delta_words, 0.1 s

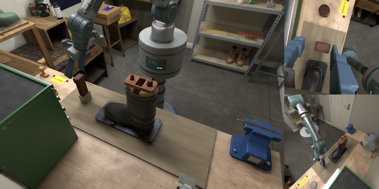R -313 517 689, -29 94 16, 47 0 88, 72. Base. Camera 1627, 0 72 70, 100 -1 0

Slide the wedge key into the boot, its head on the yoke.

R down 4 B500500500
